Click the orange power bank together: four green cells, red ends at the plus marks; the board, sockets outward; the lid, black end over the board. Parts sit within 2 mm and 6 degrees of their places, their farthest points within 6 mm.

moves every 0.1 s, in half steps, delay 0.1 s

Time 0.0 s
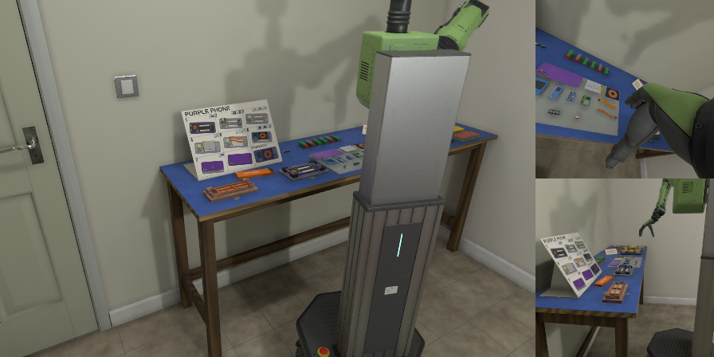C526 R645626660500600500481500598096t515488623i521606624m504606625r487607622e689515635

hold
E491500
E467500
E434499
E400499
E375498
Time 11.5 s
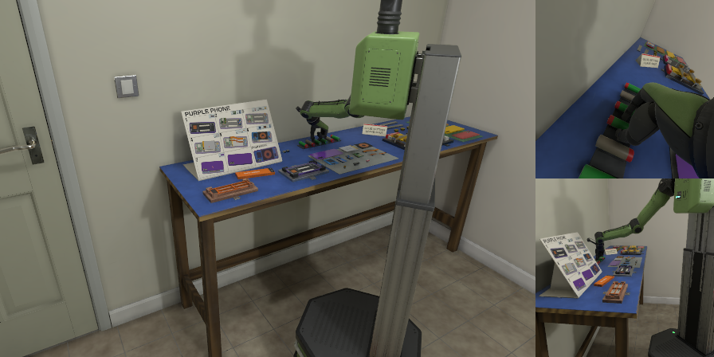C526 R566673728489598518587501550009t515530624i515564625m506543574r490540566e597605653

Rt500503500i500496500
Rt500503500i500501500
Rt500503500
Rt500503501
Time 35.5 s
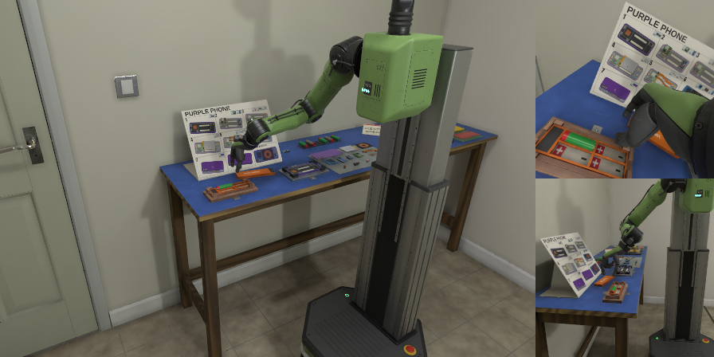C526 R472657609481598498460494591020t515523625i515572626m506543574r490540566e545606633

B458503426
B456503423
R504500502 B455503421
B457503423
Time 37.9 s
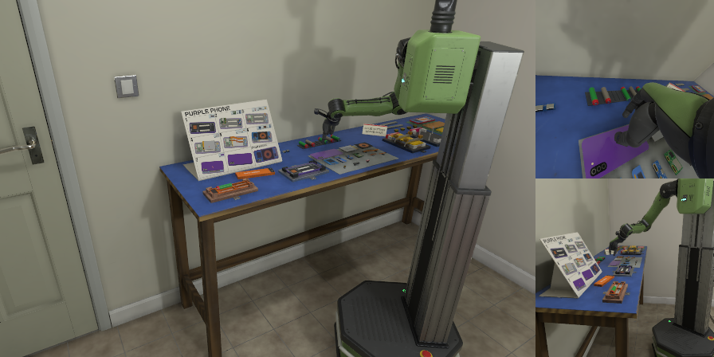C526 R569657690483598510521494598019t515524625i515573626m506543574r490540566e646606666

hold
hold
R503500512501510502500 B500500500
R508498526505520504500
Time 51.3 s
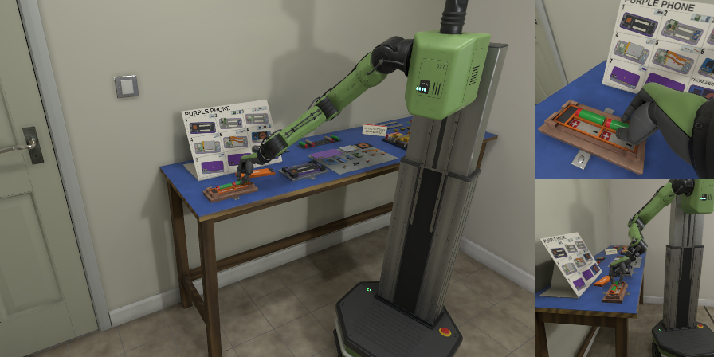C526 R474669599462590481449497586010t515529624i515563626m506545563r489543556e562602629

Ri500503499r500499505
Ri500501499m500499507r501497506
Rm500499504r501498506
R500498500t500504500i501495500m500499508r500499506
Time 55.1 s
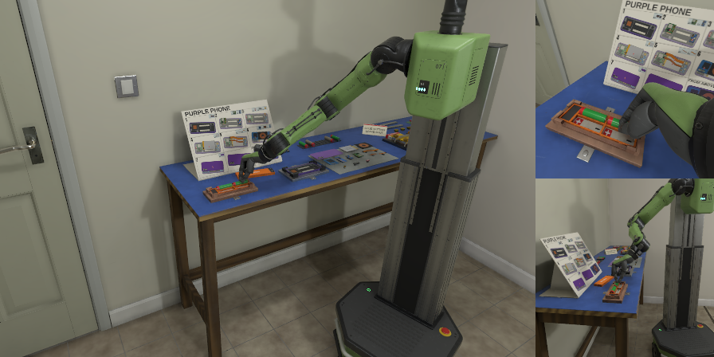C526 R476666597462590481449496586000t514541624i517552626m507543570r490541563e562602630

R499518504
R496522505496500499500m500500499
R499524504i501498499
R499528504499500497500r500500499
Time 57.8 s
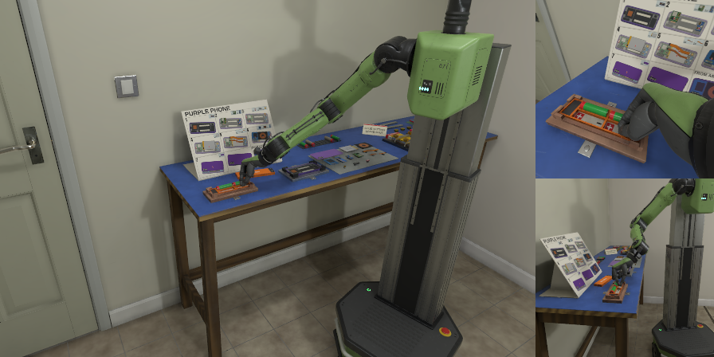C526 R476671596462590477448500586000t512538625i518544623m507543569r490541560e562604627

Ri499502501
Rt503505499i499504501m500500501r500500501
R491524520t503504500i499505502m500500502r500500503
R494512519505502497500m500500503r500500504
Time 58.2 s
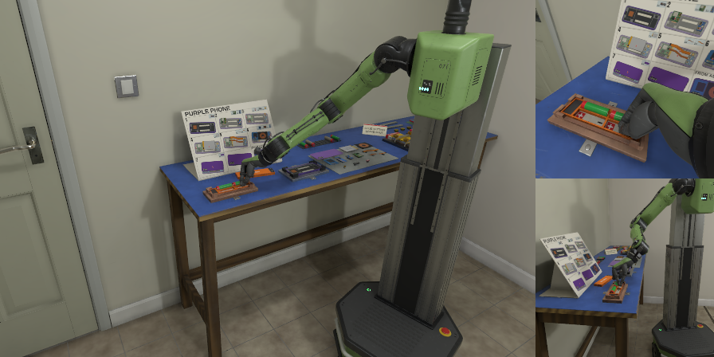C526 R476671596462590477448500585000t512539625i518545624m507543570r490541561e562604627

R494496519507502498500m500500503
R493478517508502501500m500500503r500499503
R496462513507502504500
R499464510505502504500
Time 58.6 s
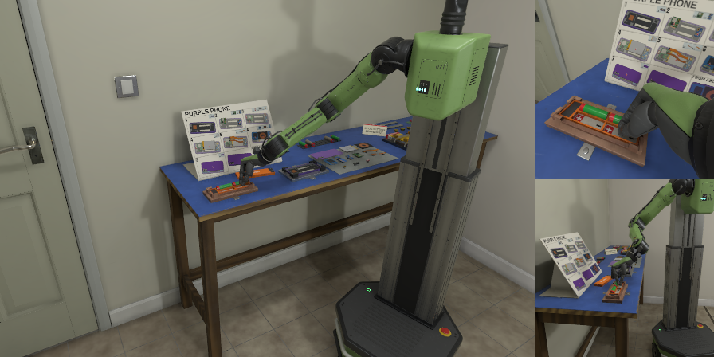C526 R475669597462591480448497585000t512537626i518546624m507543573r490540565e562603628

R501478504503500503500m500500501
R500490500502500501500
hold
hold
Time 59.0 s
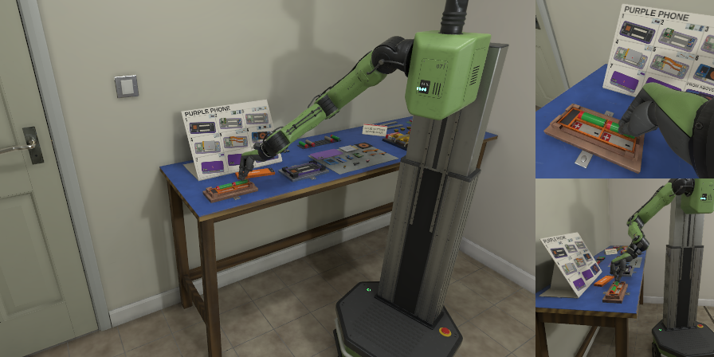C526 R475665598461590482449495586000t512539626i517549625m507543574r490540566e561601631

hold
hold
hold
hold
hold
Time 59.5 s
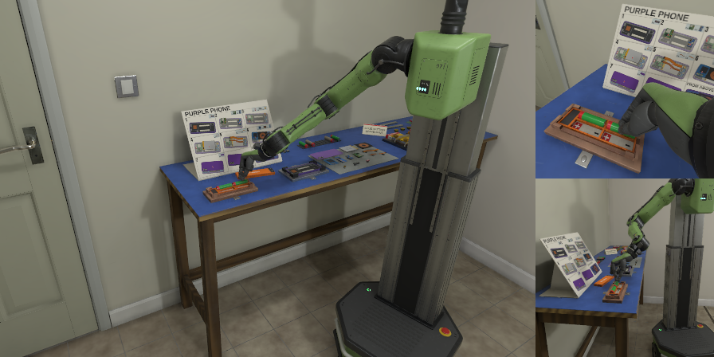C526 R475665598461590482449495586000t512539626i517549625m507543574r490540566e561601631

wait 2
Ri500502501
Rt503504499
Rt503505498i500501500
Rt503507498i501497499m500500499r500501499
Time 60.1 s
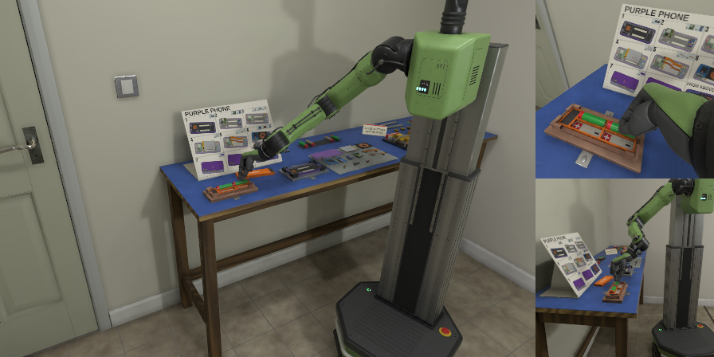C526 R475665598461590482449495586000t513540625i517551626m507543574r490540566e561601631

Rt502507498i500495498m500500497r500501498
Rr500500497
R499506502m500500497r500500497
R499514504498500499500i501496499m500500497r500500497
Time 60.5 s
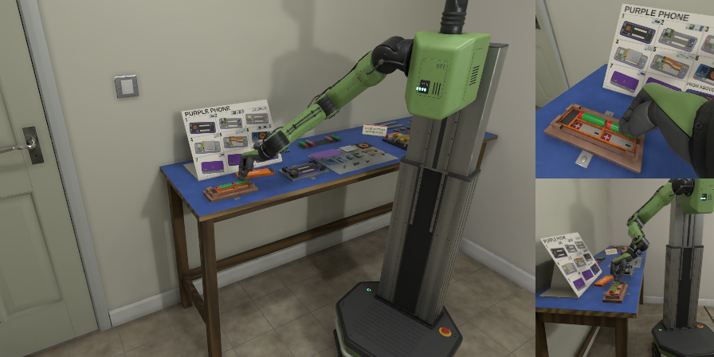C526 R475665598461590482449495586000t512541625i517551625m507543571r490540563e561601631

R499520504496500499500t503506498r500501498
R497522503i501496499
R497520503499500497500t502505498
R497524503499500497500i500498499
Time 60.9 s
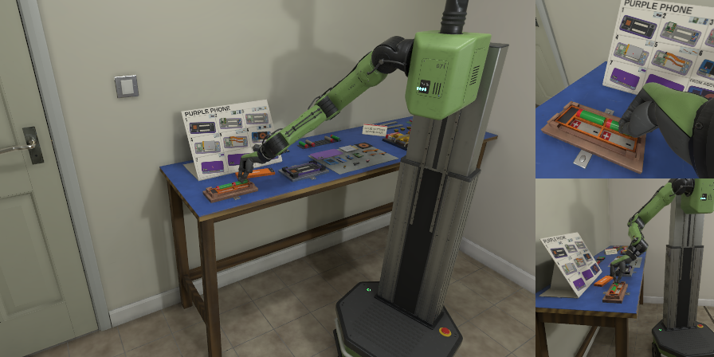C526 R475667599461590481449496586000t513540625i517550625m507543569r490541561e561602630

R496530505t502505498
R497532503497500497500t502507498i500498499m500500501r500500501
Ri500497499
R497534501m500501500r500499500
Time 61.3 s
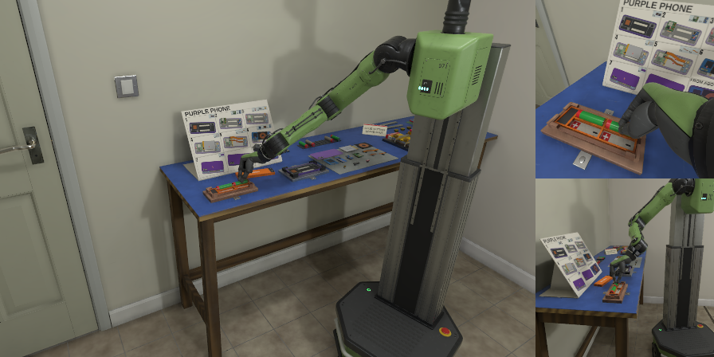C526 R475667599460590480449497586000t513539625i518549625m507543569r490541561e561602629

R497534501500500494500t503508498r500500499
Ri500497499m500500499
hold
R497532501
R497520501499500496500
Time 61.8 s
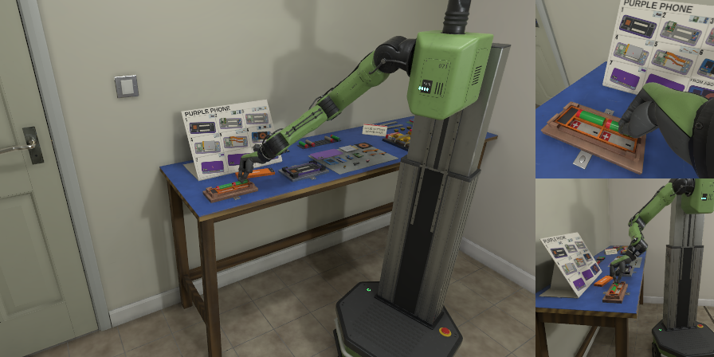C526 R475667599461590480449497586000t513540625i517549625m507544569r490541561e561602629

R497506503501500498500
R496480505504502501500
R501452511506506506500
R510428520512510510500t503503499i500501500m500500501r500500501
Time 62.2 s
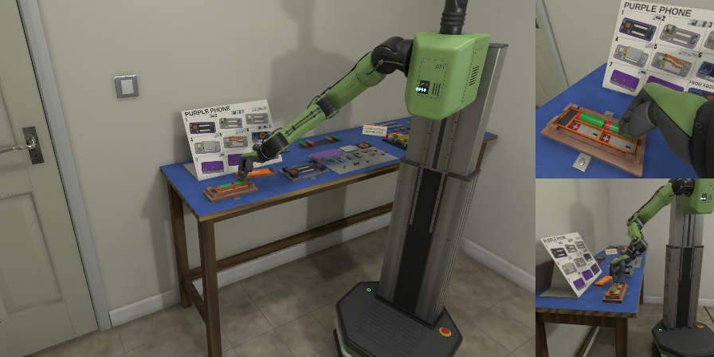C526 R474665600460590482449494586000t513540625i517550625m507544569r490541561e561601631

R520422529516512509500t503492500i499511501m500500503r500499503
R525424541520516509500t502485500i498521501m500500505r500499505
R528432551524522510500t501484500i498517500m500500505
R532436556526524510500m500500502
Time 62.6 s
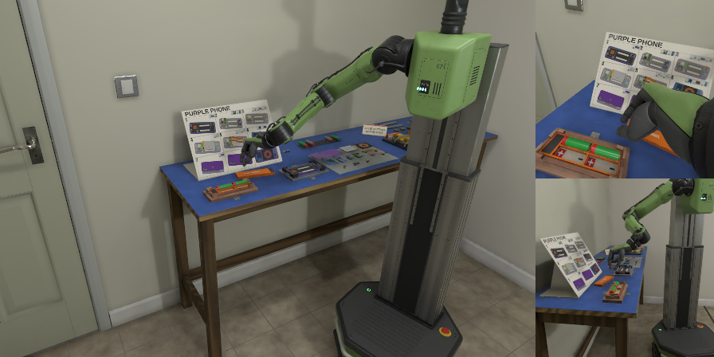C526 R478650607452588497459480589008t515531625i516564626m507543572r490540564e558591637

R537438556526524510500m500500501r500500501
R537444549524520510500
R532454539520516509500
R518472523513510506500
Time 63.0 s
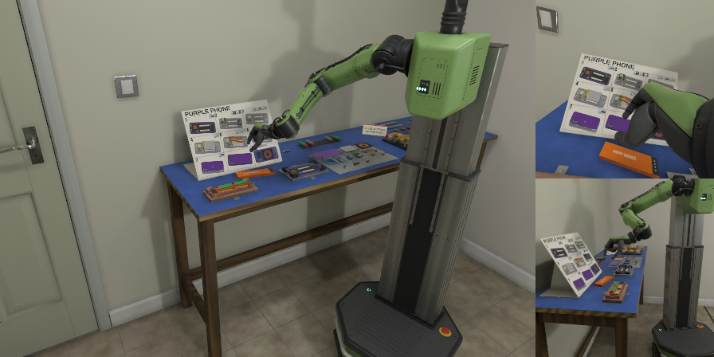C526 R486637620447582522476461589018t515524624i515569626m507543574r490540566e555579643

hold
R501498503
hold
hold
B500500496
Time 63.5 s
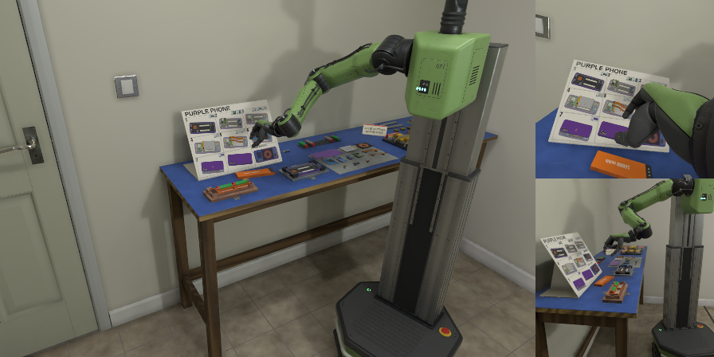C526 R486635621447581524478459589018t515524624i515570626m507543574r490540566e554578643

B499500487
B498500474
R501502502 B498500463
B498500453
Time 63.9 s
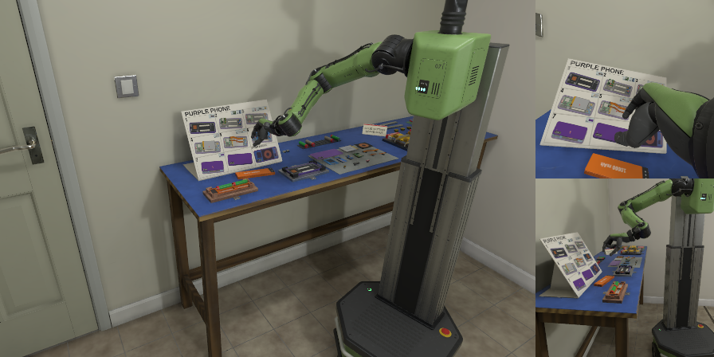C526 R489635628448581527482459589018t515524624i515570626m507543574r490540566e560579649

R501500502 B497500444
B496500435
R502500502 B496500429
B496500423
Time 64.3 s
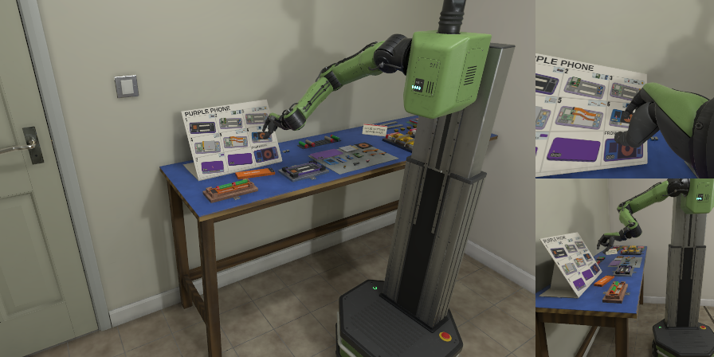C526 R501635650452581534495459591018t515524624i515570626m507543574r490540566e572578660

B495500419
B495500417
R502498500 B495500416
B495500415
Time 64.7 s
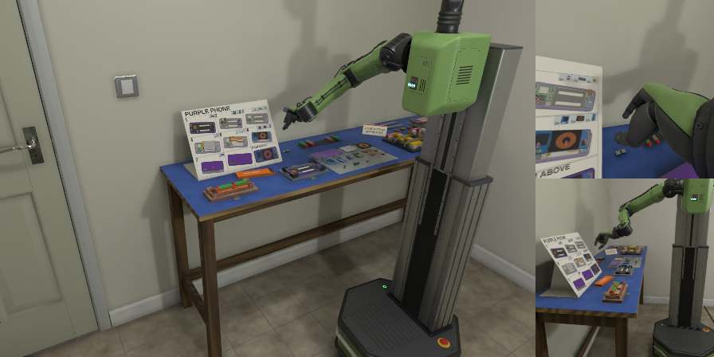C526 R525635682461581544516459590018t515524624i515570626m507543574r490540566e596578675

B495500417
B495500421
B496500426
R499498498 B496500433
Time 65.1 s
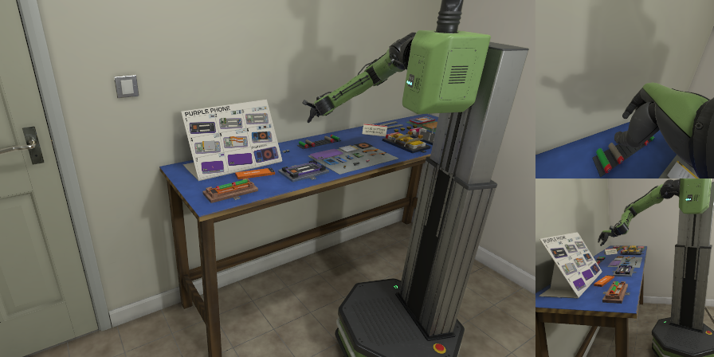C526 R562635711474581553538459583018t515524624i515570626m507543574r490540566e632578686

B496500441
B496500449
B498500459
R499498498 B499500469
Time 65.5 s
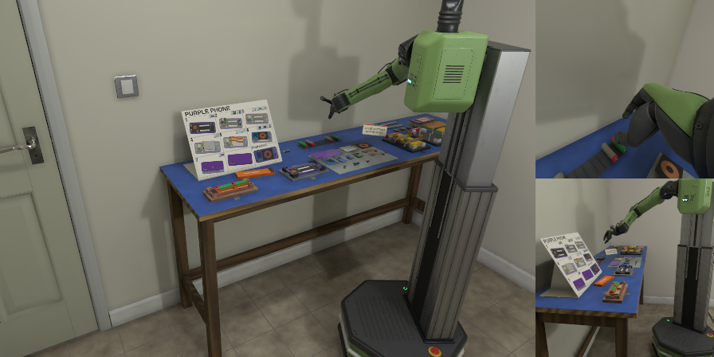C526 R585635722482581556550459576018t515524624i515570626m507543574r490540566e647578687

B499500481
R494500499
hold
hold
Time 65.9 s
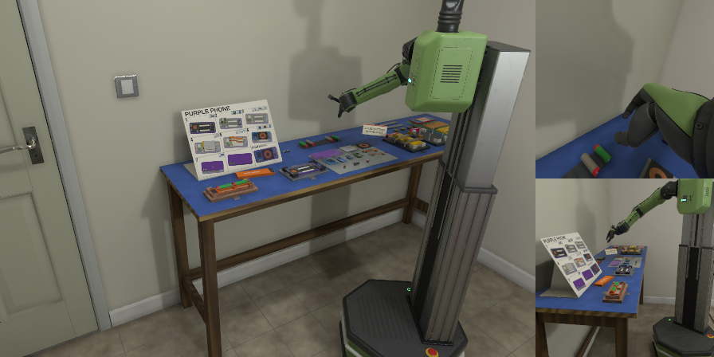C526 R595635726485581557555459573018t515524624i515570626m507543574r490540566e655579687

hold
hold
hold
R504512502498508504500
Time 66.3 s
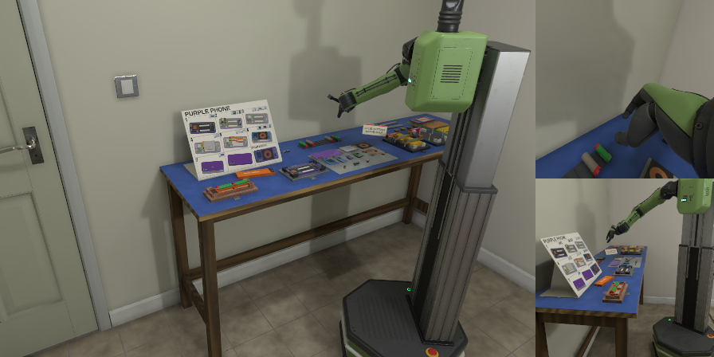C526 R595635726485581557555459573018t515524624i515570626m507543574r490540566e655579687

R507528507496518508500
R509542511492526510500
R508550512490530511500
R506558506489532512500
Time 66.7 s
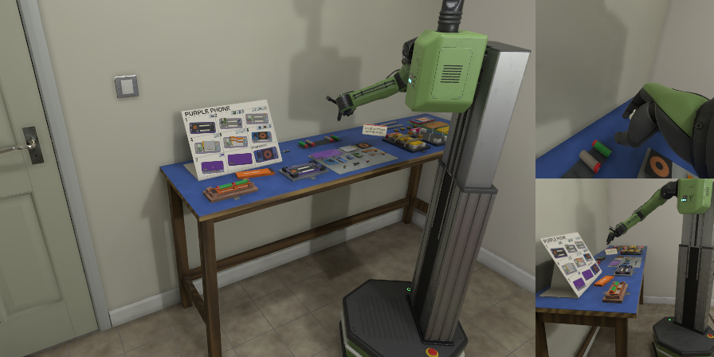C526 R597643728489583555569467565018t515524624i515570626m507543574r490540566e654588682

R506558501488532510500
R503552498490528507500
R502542496492522505500
R501524497495514503500
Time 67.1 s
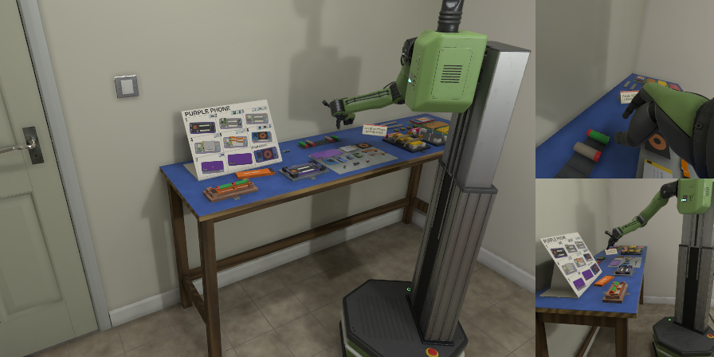C526 R598654727495586550582475552018t515524624i515570626m507543574r490540566e648599676

hold
R500500500
hold
hold
R493510519499500503500
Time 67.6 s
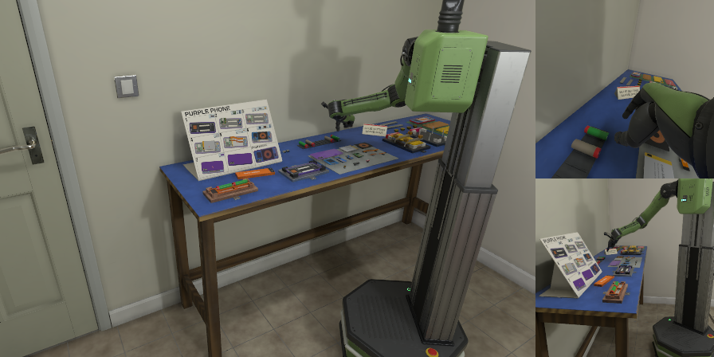C526 R598655727496587549583476550018t515524624i515570626m507543574r490540566e647600675

R488522539496500505500
R484534556496502508500
R485540560494502509500
R486540552494502509500
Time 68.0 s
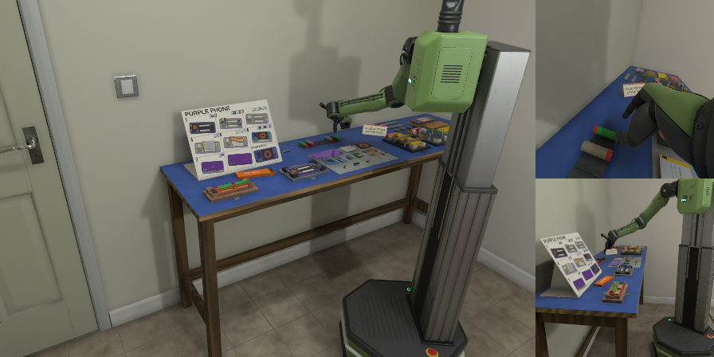C526 R595661737492588547585481549018t515524624i515570626m507543574r490540566e641601674

R490536540494500509500
R494530523496500508500
R499522513
R501512504499500503500
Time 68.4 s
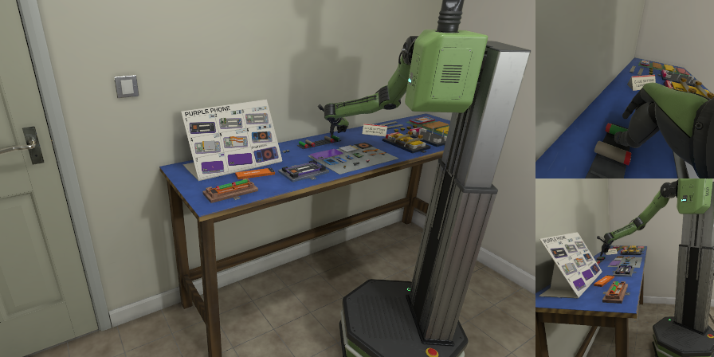C526 R593668743488589544586487549018t515524624i515570626m507543574r490540566e636602673

hold
hold
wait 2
R500508500498500501500
R500516500t500506500i500495500
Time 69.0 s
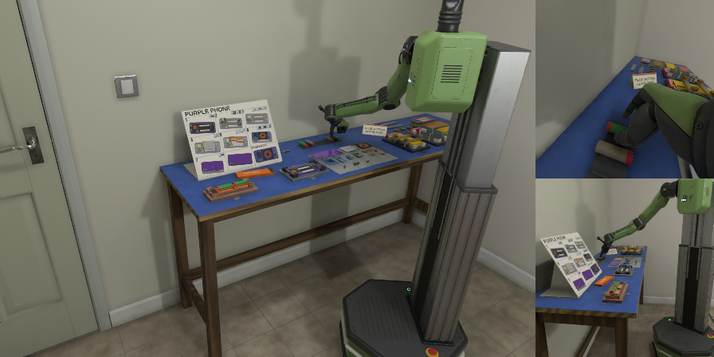C526 R593669743487589544586488550018t515524624i515570626m507543574r490540566e636603673

R500520500497500502500i500494500
R500518500498500504500t500506500i500494500
R500514500t500505500i500494500
R500508500t500504500i501494500
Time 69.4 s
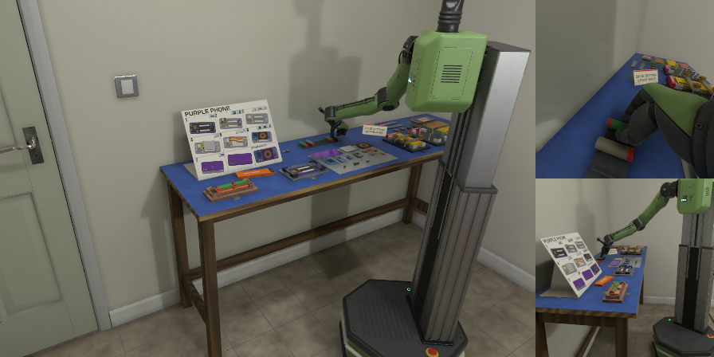C526 R593673743486590542586491550009t515530624i515564626m507543574r490540566e634604672

Rt500504500i500498500
Rt500505500
Rt500501499i500496499
Rt500505498i501490497m500500499r500500499
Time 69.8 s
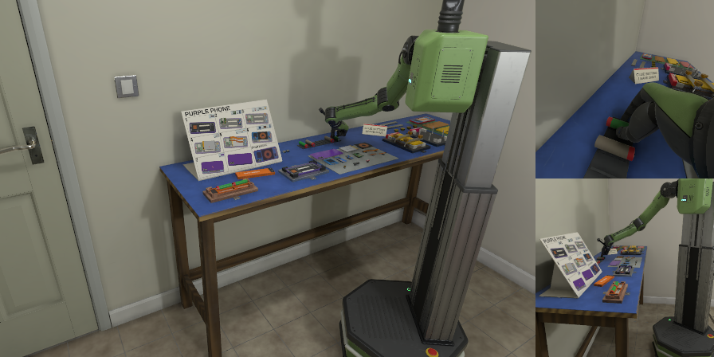C526 R593673743485590542586491550004t515533624i515561626m507543574r490540566e634604672

Rt501508497i502486496m500500497r500500497
Rt501511497i502485496
Ri502487496m500500497r500500497
Rm500500497r500500497
Rm500500497
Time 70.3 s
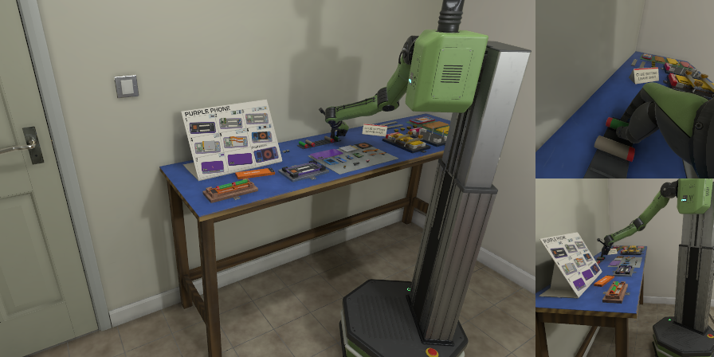C526 R594673744485590542586491550003t515534624i516559626m507544571r490540563e634604672

Rm500500497r500500497
hold
Rm500500497r500501497
R497500499
R497490499502500499500
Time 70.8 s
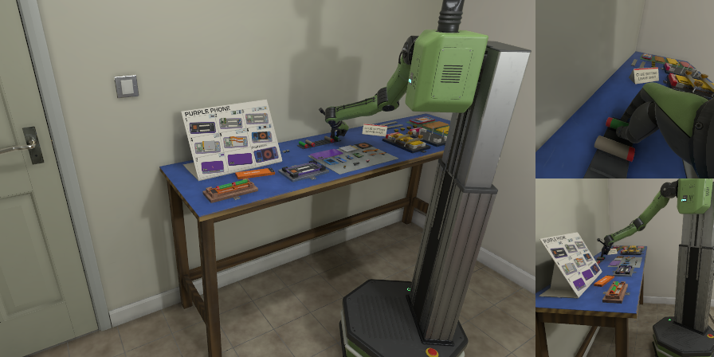C526 R594673744485590542586491550003t515534624i516559626m507544566r490541558e634604672

R497474499504500495500m500500497r500501498
R502454499507498493500
R507440500511498491500
R519440497513494491500m500501499r500501499
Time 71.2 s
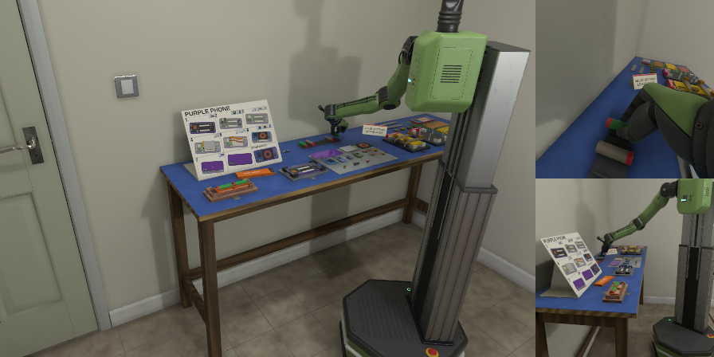C526 R593667743488589545585486550003t515533624i516559626m507544564r490542556e636602673

R532446494515488490500
R544460488516480487500
R553470482513474487500
R556480475509470485500
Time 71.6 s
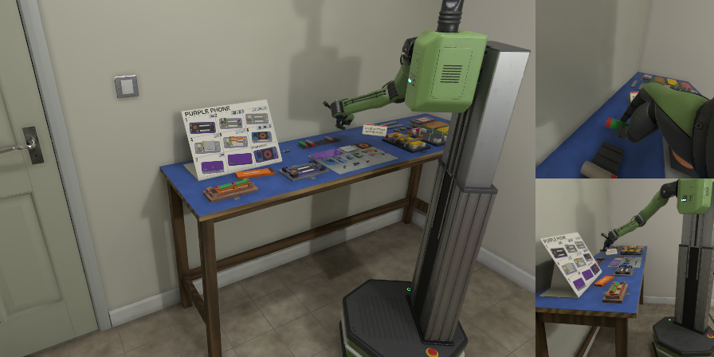C526 R601657742490584553578474556004t515533624i516559626m507545563r490543555e647596678

R553484472506468484500
R545488473503472486500
R534492475501478487500
R518496483
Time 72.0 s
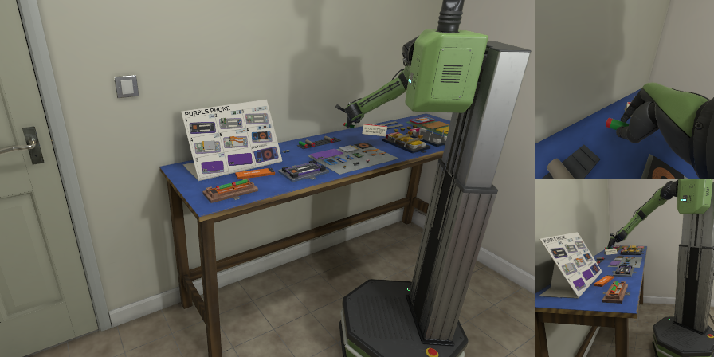C526 R611653737487583554562464570004t515533624i516559626m507545563r490543555e660583683

R507500493499496496500
hold
hold
hold
B500500504
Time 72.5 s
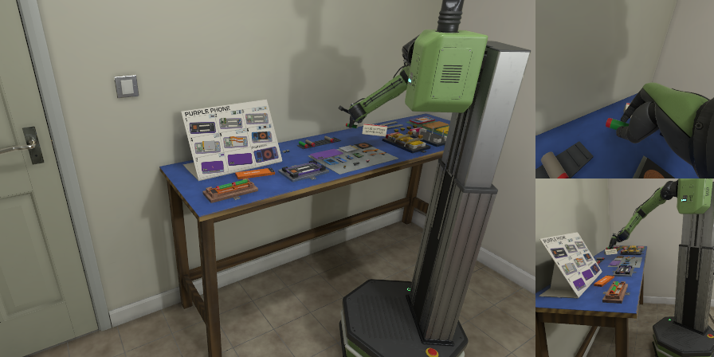C526 R612653735488584554558462572004t515533624i516559626m507545563r490543555e662580685

B499500512
B498500523
R497498499 B497500533
B496500542
